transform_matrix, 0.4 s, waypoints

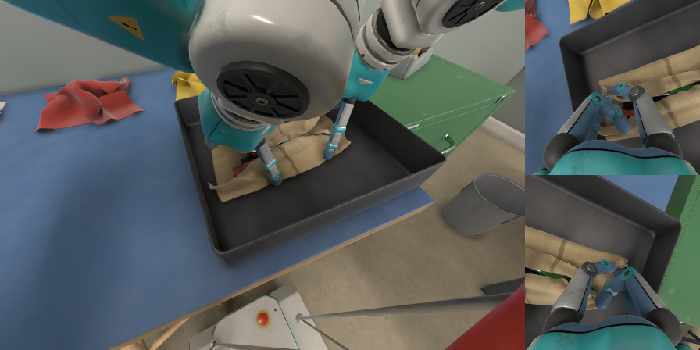R 389 -270 52, 52 0 -85, -35 -91 -21, 0, tips 0 -3 121, -17 0 79, 0 10 124, -99 0 105. L 377 -93 62, 64 -2 -77, 28 -93 26, 0, tips 0 7 122, -17 0 79, 0 -7 121, -99 0 106. Base. Head -26 52. Camera 144 -33 254, 56 -27 -78, -44 -90 0
right matrix: 0.779 -0.349 0.520 0.389 -0.408 -0.913 -0.001 -0.270 0.475 -0.212 -0.854 0.052; gripper: 0.000; thumb: 0.000 -0.003 0.121; index: -0.017 0.000 0.079; middle: 0.000 0.010 0.124; ring: -0.099 0.000 0.105
left matrix: 0.715 0.279 0.641 0.377 0.377 -0.926 -0.019 -0.093 0.588 0.255 -0.767 0.062; gripper: 0.000; thumb: 0.000 0.007 0.122; index: -0.017 0.000 0.079; middle: 0.000 -0.007 0.121; ring: -0.099 0.000 0.106
base: 0.000 0.000 0.000
head: -0.450 0.901

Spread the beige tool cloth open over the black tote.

right matrix: 0.779 -0.348 0.522 0.393 -0.407 -0.913 -0.001 -0.269 0.477 -0.212 -0.853 0.056; thumb: 0.000 -0.001 0.119; middle: 0.000 0.004 0.121; ring: -0.098 0.000 0.106
left matrix: 0.714 0.278 0.642 0.380 0.377 -0.926 -0.018 -0.092 0.589 0.255 -0.767 0.065; thumb: 0.000 0.003 0.120; index: -0.017 0.000 0.080; middle: 0.000 0.003 0.115; ring: -0.098 0.000 0.106
